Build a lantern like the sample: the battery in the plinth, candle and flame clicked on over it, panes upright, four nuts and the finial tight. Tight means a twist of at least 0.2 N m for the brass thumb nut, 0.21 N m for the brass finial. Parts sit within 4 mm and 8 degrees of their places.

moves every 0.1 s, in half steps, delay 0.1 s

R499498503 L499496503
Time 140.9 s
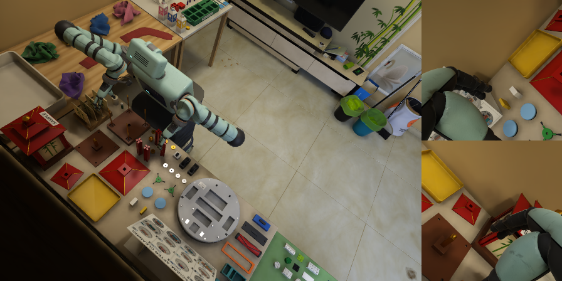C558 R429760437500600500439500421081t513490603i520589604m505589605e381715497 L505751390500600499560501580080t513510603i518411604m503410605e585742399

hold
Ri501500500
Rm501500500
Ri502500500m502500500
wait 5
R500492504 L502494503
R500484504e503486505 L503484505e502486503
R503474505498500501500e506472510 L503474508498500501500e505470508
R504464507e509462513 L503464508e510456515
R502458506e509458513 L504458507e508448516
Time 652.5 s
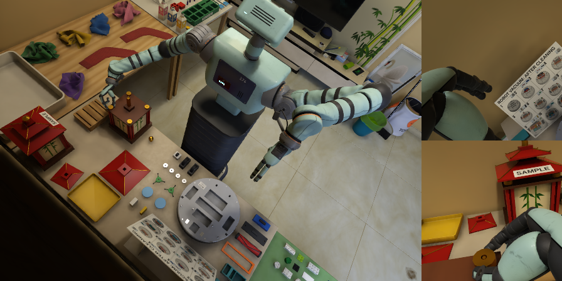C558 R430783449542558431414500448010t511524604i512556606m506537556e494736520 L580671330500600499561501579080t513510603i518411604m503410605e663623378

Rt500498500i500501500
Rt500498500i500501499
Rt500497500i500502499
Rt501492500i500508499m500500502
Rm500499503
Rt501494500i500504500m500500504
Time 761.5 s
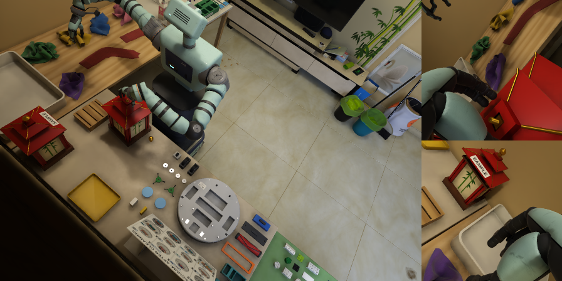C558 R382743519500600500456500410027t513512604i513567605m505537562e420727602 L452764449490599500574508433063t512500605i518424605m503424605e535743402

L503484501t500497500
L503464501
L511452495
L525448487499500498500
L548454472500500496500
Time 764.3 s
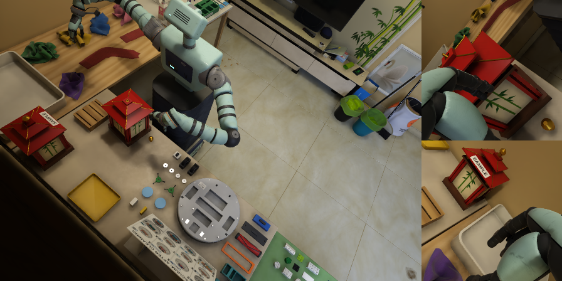C558 R382743519500600500456500410027t513512604i513567605m505537562e420727602 L493769422500600500574500433080t512510603i520412605m506411606e579743398

hold
L501524502502498499500t500493501i500503501m500503500
L500552504t500487501i500509501m500508500
L500574504t500485501i500512501m500511500
L500588504t500488500i500511500m500511500
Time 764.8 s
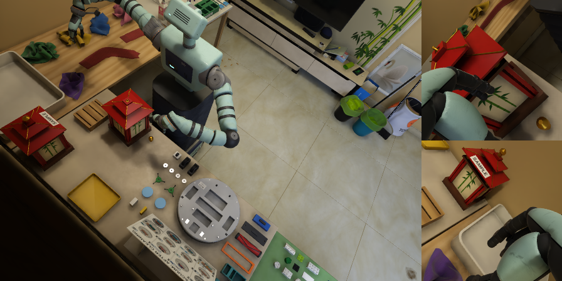C558 R382743519500600500456500410027t513512604i513567605m505537562e420727602 L493777423500600501575500434071t513501605i519418606m506416606e580746398

L497600507t500495500i501510500m500511500
L493604512t500498500i501503500m500506500
L486590519t501490500i500502500
L477570524t500497500m500502500
L476550525497500499500i500503500m500504500e471544518
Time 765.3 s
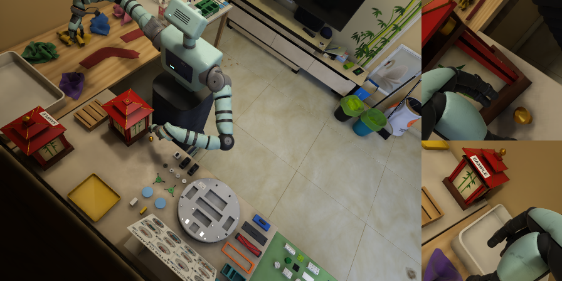C558 R382743519500600500456500410027t513512604i513567605m505537562e420727602 L490804426500600501575501433048t513489605i520428606m506428606e579763404

L477536524
L480524520t500494499m500503499
L484516515t500501500m500501500
L492508510t500501500
L499500503
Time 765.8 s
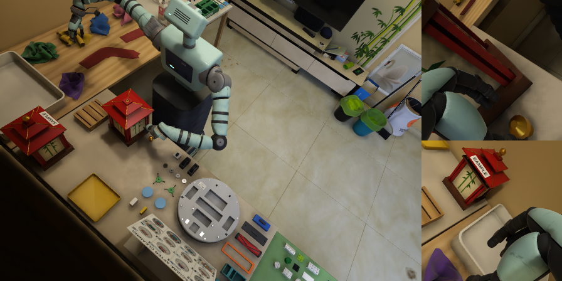C558 R382743519500600500456500410027t513512604i513567605m505537562e420727602 L484813431501600500575499434045t513489604i520431606m506432605e572772407

hold
Lt500501500
L503500501
L504516500
L503532498501500502500
L502534499
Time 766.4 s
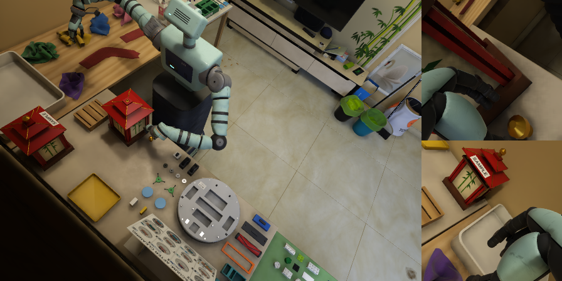C558 R382743519500600500456500410027t513512604i513567605m505537562e420727602 L484816431500600500575500434046t512490604i520431606m506432606e572774409

L503532501
L503526501
L503520501
L503510501
hold
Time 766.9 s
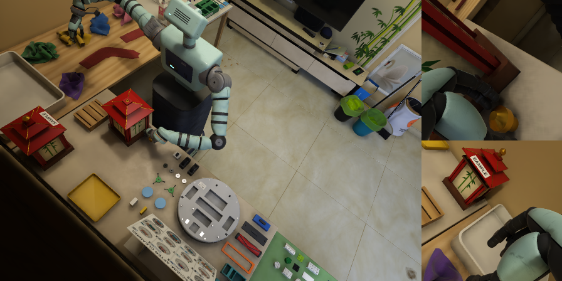C558 R382743519500600500456500410027t513512604i513567605m505537562e420727602 L484824431500600501575500434046t512490604i520431606m506432606e572777411

L503498501
hold
Lt500497500i500502500m500503500
Lt500495500i500504500m500505500
Li500505500m500506500
Lt500496500i500506500m500506500
Lt500496500i500506500m500506500
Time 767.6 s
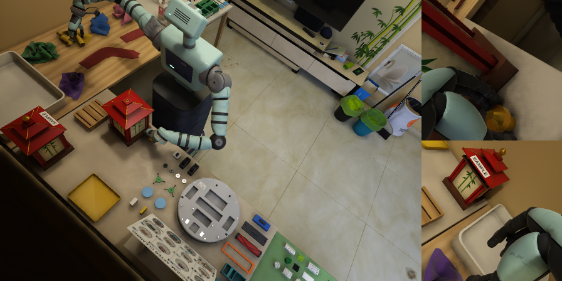C558 R382743519500600500456500410027t513512604i513567605m505537562e420727602 L484824431500600500575500434037t513486604i520435606m505437606e572777411

Lt500496500i500507500m500506500
Lt500496500i500507500m500506500
Lt500496500i500507500m500506500
Lt500496500i500507499m500506499
Lt500499500i500503499m500502499
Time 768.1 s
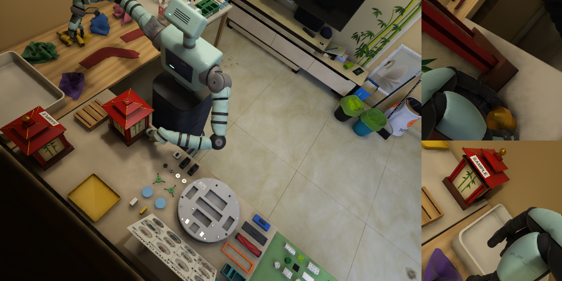C558 R382743519500600500456500410027t513512604i513567605m505537562e420727602 L484824431500600500575500434024t513481605i520445606m506445606e572777411

Lt500494499i499503499m500503499
Lt501488497i499505498m500504498
Lt501484496i499507498m499506497
hold
Li499508498m500507497
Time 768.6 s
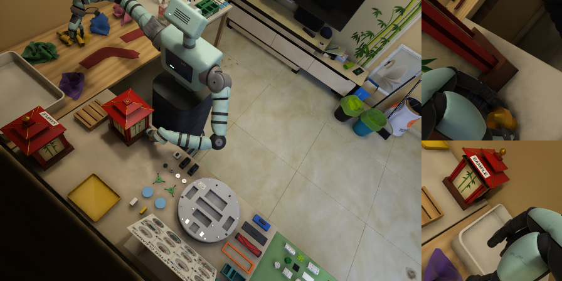C558 R382743519500600500456500410027t513512604i513567605m505537562e420727602 L484824431500600500575500434021t513480604i521446605m505446605e572777411

L501492502
L503486501
L503478498
L503470498
L510466494
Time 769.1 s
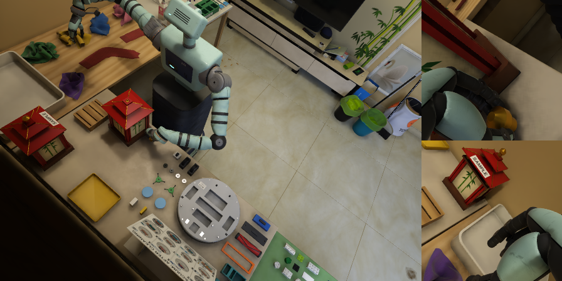C558 R382743519500600500456500410027t513512604i513567605m505537562e420727602 L484822431500600500575500434021t513480604i521446605m506446605e572776410

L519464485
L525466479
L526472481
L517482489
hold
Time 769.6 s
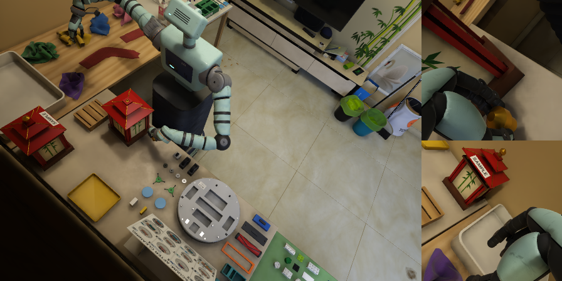C558 R382743519500600500456500410027t513512604i513567605m505537562e420727602 L489813427500600500575500434021t512480604i521447605m506446605e578770407

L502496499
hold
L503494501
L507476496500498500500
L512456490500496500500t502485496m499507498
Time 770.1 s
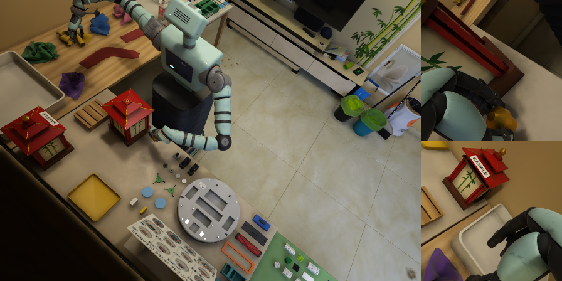C558 R382743519500600500456500410027t513512604i513567605m505537562e420727602 L489812426500600500575500434021t512480604i521447605m506446605e578769407

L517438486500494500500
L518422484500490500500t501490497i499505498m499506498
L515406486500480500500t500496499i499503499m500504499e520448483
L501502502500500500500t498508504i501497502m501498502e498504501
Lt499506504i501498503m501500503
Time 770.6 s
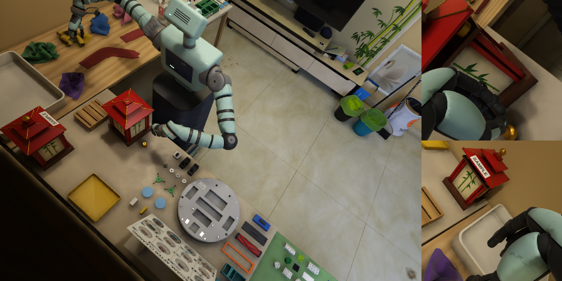C558 R382743519500600500456500410027t513512604i513567605m505537562e420727602 L493794422500600500581500442000t514466601i519455603m505454603e582758403

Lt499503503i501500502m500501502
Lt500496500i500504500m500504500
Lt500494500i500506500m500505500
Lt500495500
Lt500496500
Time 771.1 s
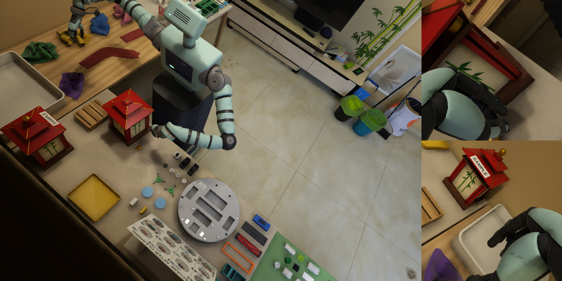C558 R382743519500600500456500410027t513512604i513567605m505537562e420727602 L492800423500600500578500438000t513467604i521456606m506457605e581761404

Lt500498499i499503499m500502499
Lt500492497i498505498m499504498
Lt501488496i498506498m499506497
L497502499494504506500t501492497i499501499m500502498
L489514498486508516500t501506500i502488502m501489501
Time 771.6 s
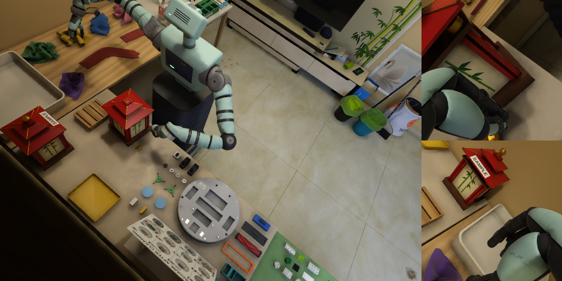C558 R382743519500600500456500410027t513512604i513567605m505537562e420727602 L492800423499600499578500437000t512465604i519460605m505459605e581762404

L485520498481512522500t500521501i501476501m501477501
L485522498479512523500t500524501i501476501m500476501
L485522498480512525500t500519500i500481498m499482500
L483522496480512525500
L483522496479512523500
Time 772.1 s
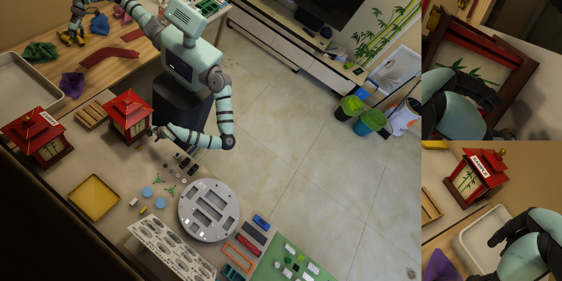C558 R382743519500600500456500410027t513512604i513567605m505537562e420727602 L486806422478596483570504429041t512488605i520435606m506433606e583771409

L483524496479512523500
L482524497480512525500
L483522496479512523500
L483522496479512523500
L485524498480512525500
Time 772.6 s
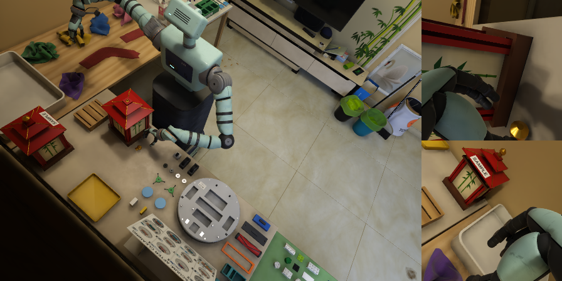C558 R382743519500600500456500410027t513512604i513567605m505537562e420727602 L480813420455584469560503420046t513490604i520432605m505431606e584780416

L486524497479512523500
L486520497482510521500
L489512498488506515500
L497504499
hold
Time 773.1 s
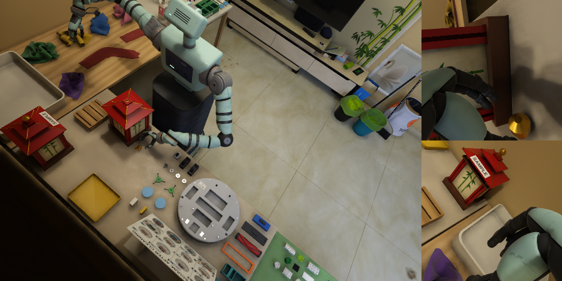C558 R382743519500600500456500410027t513512604i513567605m505537562e420727602 L475818419439569462553500415046t513490604i520432605m505431606e585785421

hold
L494510494498502501500
L486524490
L485524491
L487518491501502502500
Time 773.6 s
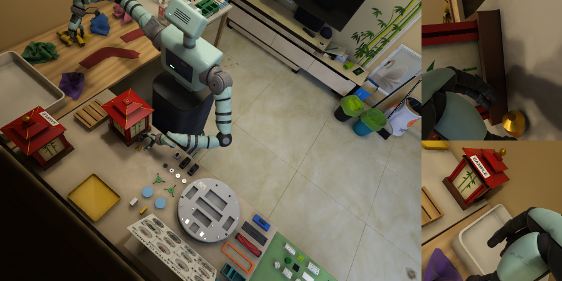C558 R382743519500600500456500410027t513512604i513567605m505537562e420727602 L473822418438569462552500414046t513490604i520432605m505431606e582787422

L488514493
L491510494
L495504496
hold
hold
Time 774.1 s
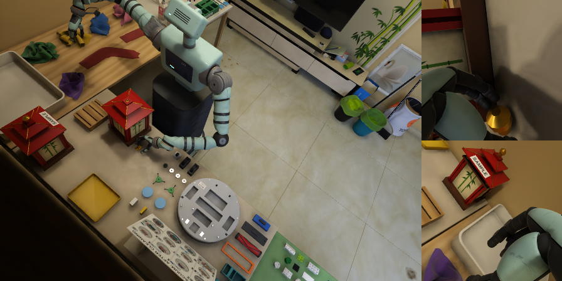C558 R382743519500600500456500410027t513512604i513567605m505537562e420727602 L470826416437569463551500414046t513490604i520432605m505431606e579787422

hold
Lt500494500i500505500m500505500
L506496501
Lt500494500i500505500m500506500e502506506
Lt500496500i500505500m500506500
Lt500496500i500505500m500506500
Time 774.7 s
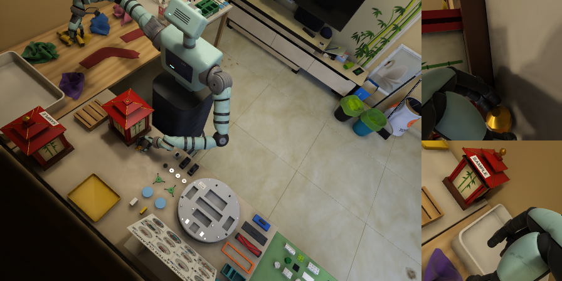C558 R382743519500600500456500410027t513512604i513567605m505537562e420727602 L470825416437569463551500414033t513484604i520438605m505438606e580788422

Lt500496500i500505500m500506500
L503494501t500496500i500505500m500506500
L503486501t500496500i500505500m500506500
L503478498501500497500t500501500i500506500m500500499
L507470496503500493500t500497499i499502499m500502499
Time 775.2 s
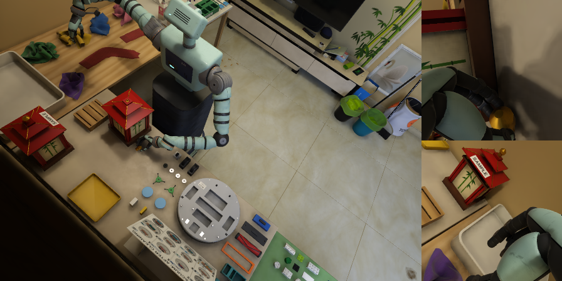C558 R382743519500600500456500410027t513512604i513567605m505537562e420727602 L471823416438569463551500414024t513481605i521444606m505445606e580787421

L514466489509500487500t501490498i499503499m500504498
L521466484513500480500t501484496i499505498m500506498
L523470480514500477500i499507498m500505498
L521474482514500477500t501488497i498510497m500504499
L514482489509500485500i498512497
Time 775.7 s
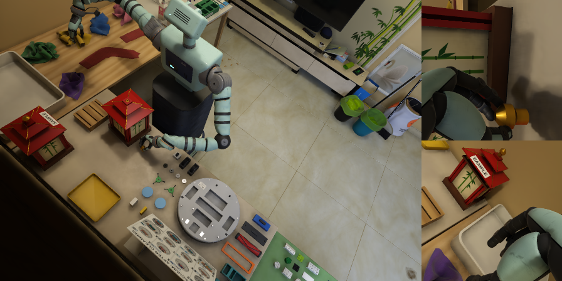C558 R382743519500600500456500410027t513512604i513567605m505537562e420727602 L476816412452583471551500414010t513472603i520447605m505451603e579777412

Lt501493499i499506499m500503500
Lt500496499
Lt499506503i501498502m500500502
Lt499505503i501499502m500501502
Lt499503502i501501501m500502501
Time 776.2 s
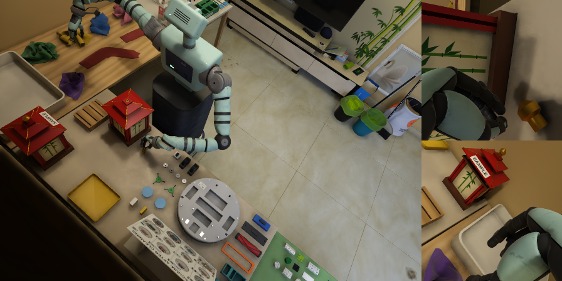C558 R382743519500600500456500410027t513512604i513567605m505537562e420727602 L476815411454584473551500414005t513469604i520451605m505453605e578776411

Lt500498501i500504500m500504500
Lt500496500i500505500m500505500
L501496502500494500500t500504500i500495500m500493500
L501496502502476499500t500511500i500488500m500486500
L502496503504460500500t500517500i500483500m500482500
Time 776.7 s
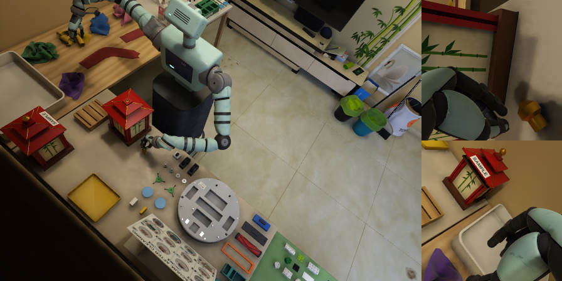C558 R382743519500600500456500410027t513512604i513567605m505537562e420727602 L476815411457585469558500419009t513472604i520450605m505450605e579776411

L500496504504454500500t500518500i500481500m500481500
L500496504503452498500t500519500i500481500m500481500e501530523
L500496504505452497500t500514500i500486500m500486500
L498496504505454497500
L498496504503454498500
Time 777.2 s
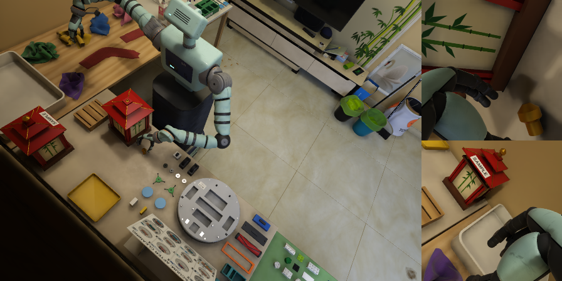C558 R382743519500600500456500410027t513512604i513567605m505537562e420727602 L476815412475587458588502452058t513496605i520425606m505425605e579783417

L499496503503452498500e478544540
L499494503503452498500
L499496503503452498500
L499496503503452498500
L499496503503454498500
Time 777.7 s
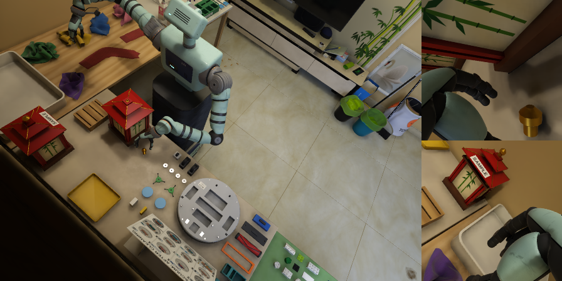C558 R382743519500600500456500410027t513512604i513567605m505537562e420727602 L476814412497590456600502497060t513497604i520424606m505424605e571794428

L498496504503454498500
L499496503503458498500
L501496502502478499500
L501498502499494498500
hold
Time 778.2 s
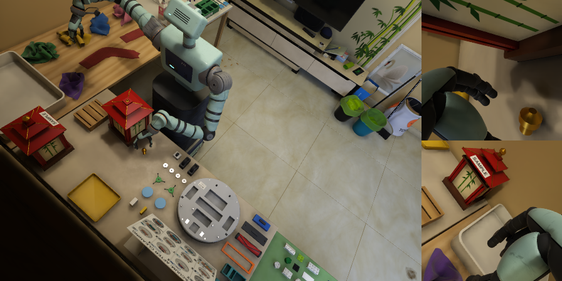C558 R382743520500600500456500410027t513512604i513567605m505537562e420727602 L476814412510591459597500525060t513497604i520424606m505424605e563799436

hold
L503498501
Lt500502500i499497500m500507499
Lt500507500i496493500m499522490
Lt500511500i494489499m499536471
Lt500511499i494490498m500530465
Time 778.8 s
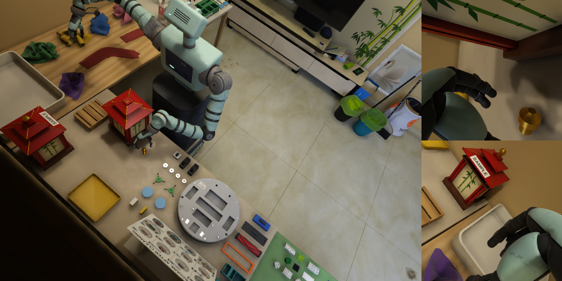C558 R382743519500600500456500410027t513512604i513567605m505537562e420727602 L476814412510591459597500525059t513500604i519421606m505434603e563799436

Lm501515473
hold
Lm500502494
Lm500500495
L503502501t500497501i500504501
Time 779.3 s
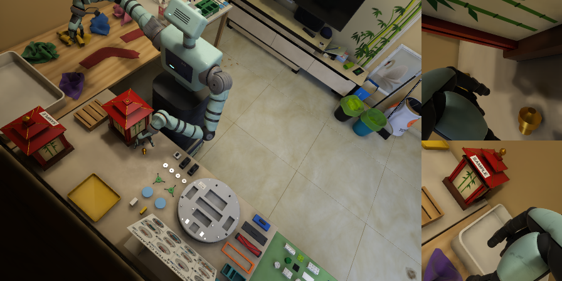C558 R382743519500600500456500410027t513512604i513567605m505537562e420727602 L476814412510591459597500525059t512510603i513412604m505464565e563799436

L503520501t500491501i500510501
L503534498t500489501i500512501
L503534498503502501500t500488500i500509499
L503532501t500489500i500509499
L503526501t500489500i500504500
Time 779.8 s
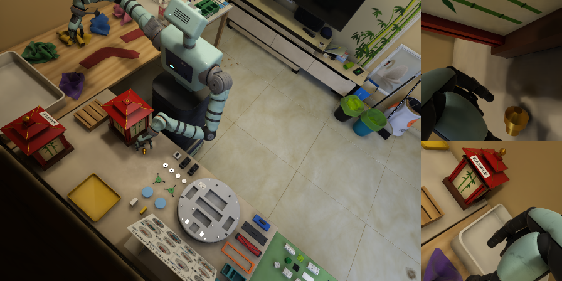C558 R382743519500600500456500410027t513512604i513567605m505537562e420727602 L476821412510591460597500524040t513497605i513427605m505463562e566800436

L504518500t500495500i500505500
L503508501t500501500i500501500
Lt500498500i500503500
Lt500497500i500503500
L503496501t500501500i500501500
Lt500496500i500504500
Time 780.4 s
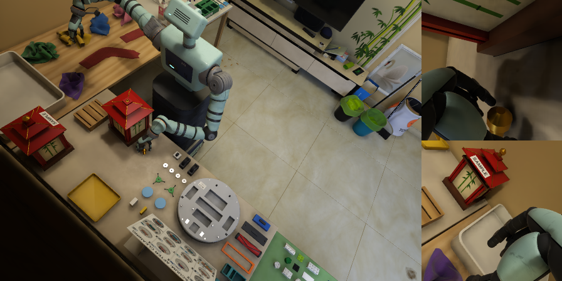C558 R382743519500600500456500410027t513512604i513567605m505537562e420727602 L476825412510591460597500524028t513490605i513433605m505463562e566800437

Lt500496500i500505500
Li500505500
Lt500495500i500505500
Lt500495500i500505500
Li500505500
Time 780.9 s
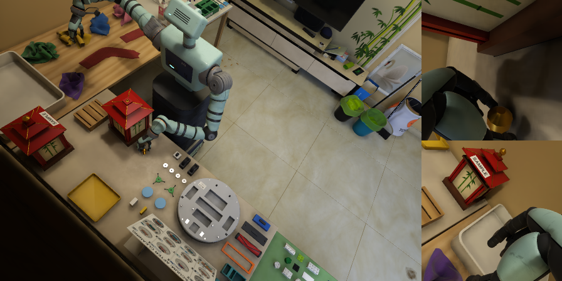C558 R382743519500600500456500410027t513512604i513567605m505537562e420727602 L476825412510591460597500524020t513485605i513439605m505463562e567800437

Lt500495500i500505500
Lt500495500i500506500
Lt500499500i500501500
Lt500496499i500505499
Lt500492498i501509497m500500497
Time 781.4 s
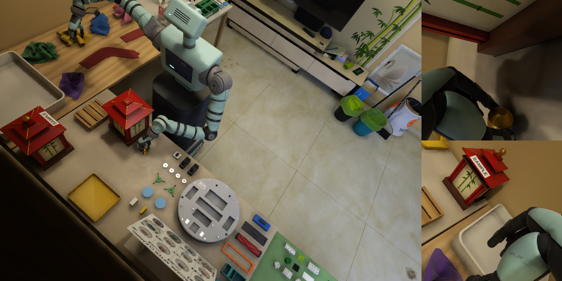C558 R382743519500600500456500410027t513512604i513567605m505537562e420727602 L476825412510591460597500524015t513481605i513443606m505463562e567800437

Lt501489497i502512496
hold
Lt501487497i501511497m500500497
hold
Lm500500497
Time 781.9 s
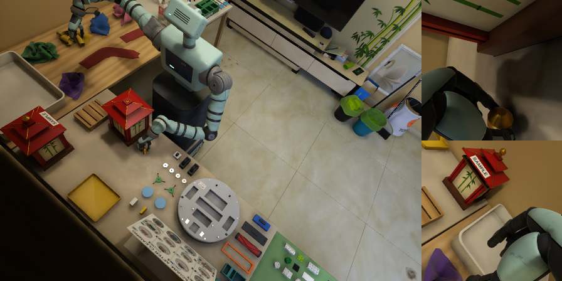C558 R382743519500600500456500410027t513512604i513567605m505537562e420727602 L476825412510591460597500524013t513480604i513445605m505463558e567800437

hold
Lm500500498
hold
Lt500488498m500500498
hold
L501494502
L503488501506500501500m500499498
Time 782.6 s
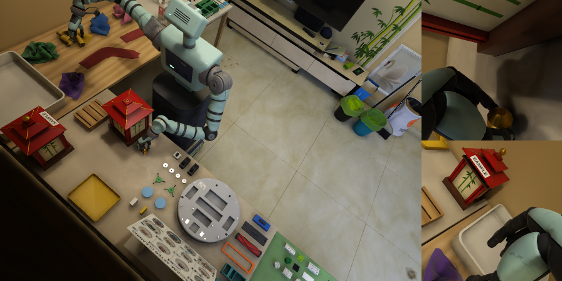C558 R382743519500600500456500410027t513512604i513567605m505537562e420727602 L476825412510591460597500524013t513480605i512445605m505463554e566800437

L501482497514502503500
L500484493524502504500
L502486492532502506500
L502488492535502506500
L502490492535502506500
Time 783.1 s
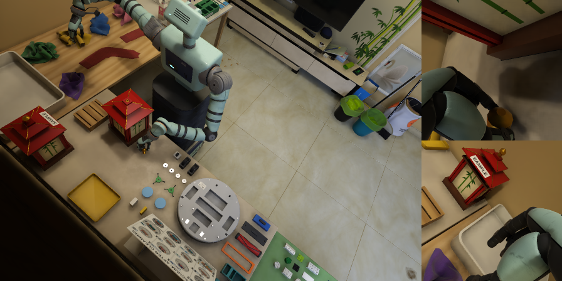C558 R382743519500600500456500410027t513512604i513567605m505537562e420727602 L476822411506598479598498522014t512480605i512445605m505462552e566798433

L501492490535502506500
L502494489535502506500
L501494490535500506500
L501494490536500508500
L504496491536502508500
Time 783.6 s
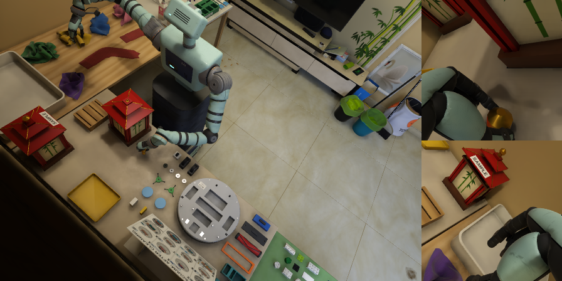C558 R382743519500600500456500410027t513512604i513567605m505537562e420727602 L475821410501599513598497520014t512480605i512445605m505462552e566794428

L504498491535502506500
L501498490535502506500
L501500490535502506500
L501500490533502507500
L501500490533502507500
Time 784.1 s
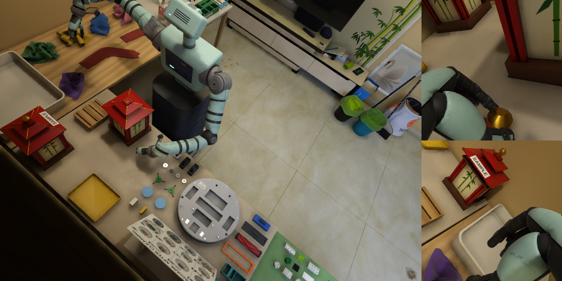C558 R382743519500600500456500410027t513512604i513567605m505537562e420727602 L475822408495589545599497516014t512480605i512445605m505462552e563792425

L502502492535502506500
L502504492535500506500
L502504492535500506500
L500502493529502505500
L501500497517500504500
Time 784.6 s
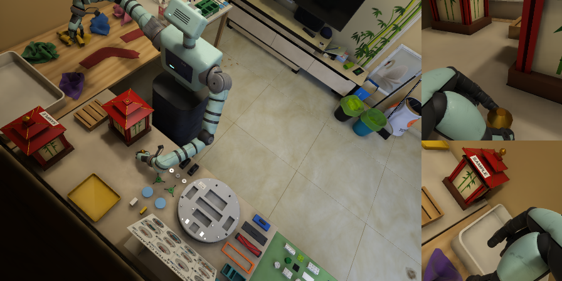C558 R382743519500600500456500410027t513512604i513567605m505537562e420727602 L475823406492569572599498514014t512480605i512445605m505462552e557790423

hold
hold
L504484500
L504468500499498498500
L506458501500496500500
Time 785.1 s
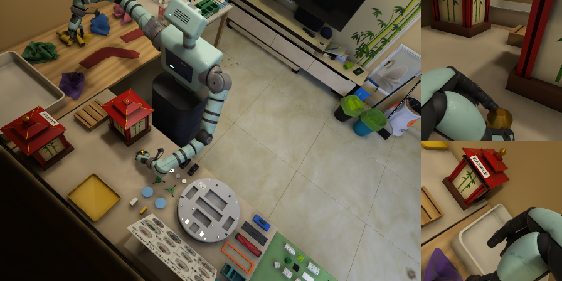C558 R382743519500600500456500410027t513512604i513567605m505537562e420727602 L475821406491565575599498514014t512480605i512445605m505462552e558789422

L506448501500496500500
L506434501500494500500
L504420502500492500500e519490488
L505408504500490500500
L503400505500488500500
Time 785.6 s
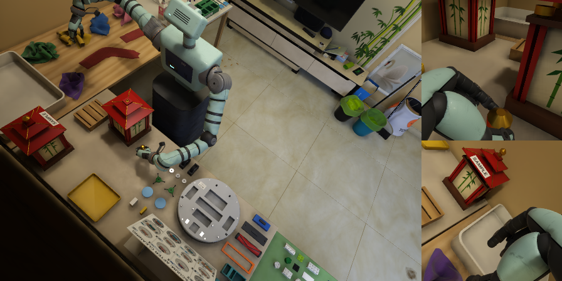C558 R382743519500600500456500410027t513512604i513567605m505537562e420727602 L475803407486566574598498521011t512478605i513446605m505462552e564786418

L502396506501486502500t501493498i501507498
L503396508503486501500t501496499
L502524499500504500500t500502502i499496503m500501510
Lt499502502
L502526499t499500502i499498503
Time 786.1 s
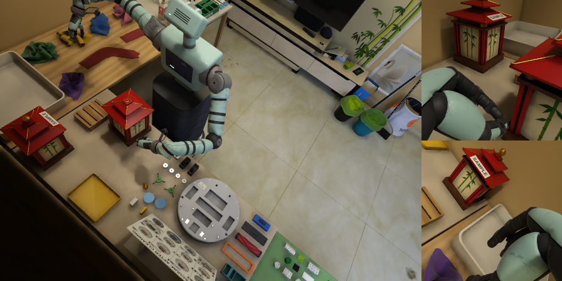C558 R382743520500600500456500410027t513512604i513567605m505537562e420727602 L475792407482566573597497526000t513469603i514454604m505464557e566783416

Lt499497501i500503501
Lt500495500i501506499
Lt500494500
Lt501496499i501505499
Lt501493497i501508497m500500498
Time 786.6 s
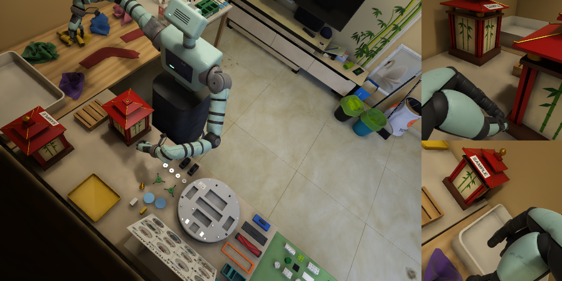C558 R382743520500600500456500410027t513512604i513567605m505537562e420727602 L475793407482566573597498526000t512466605i514456605m505463562e567784416

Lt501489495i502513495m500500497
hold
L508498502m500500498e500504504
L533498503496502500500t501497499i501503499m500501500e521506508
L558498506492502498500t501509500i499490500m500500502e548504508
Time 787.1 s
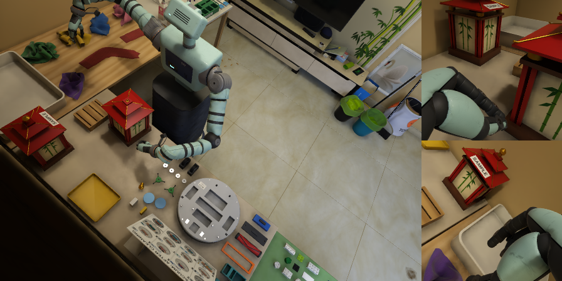C558 R382743519500600500456500410027t513512604i513567605m505537562e420727602 L476793407483567572597498525000t512465604i514458605m505463559e569784417

L581500508489504498500t501516501i499481501m500500503
L598500509486506497500t500515500i498483500
L610500508481506496500t500510500i499490500
L618502510478506495500m500500501e599486529
L621502511475508495500i500499500e597484537
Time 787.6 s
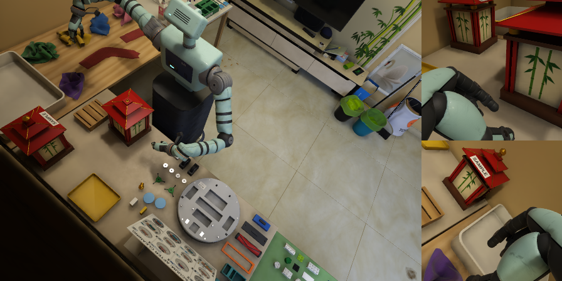C558 R382743519500600500456500410027t513512604i513567605m505537562e420727602 L498794409486576563597499523016t513480604i513441605m505463562e588783420

L622500512473510496500e596478543
L622500512473510496500e593476552
L620502513472510494500e588476563
L619502512472510494500e580478573
L622502512473510496500e570482583
